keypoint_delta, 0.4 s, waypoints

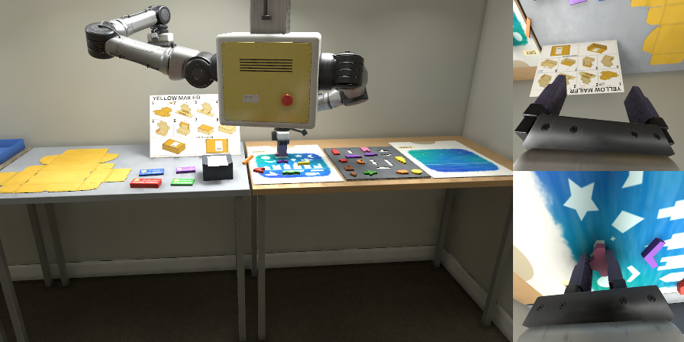R 113 581 1741, 0 100 0, 7 0 -100, 25. L -398 166 1734, 0 100 0, -98 0 18, 94. Base. Camera 613, 0 36 93, 100 1 0

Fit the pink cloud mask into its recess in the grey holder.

R550469483501499493500499505 L500500500 B500500500
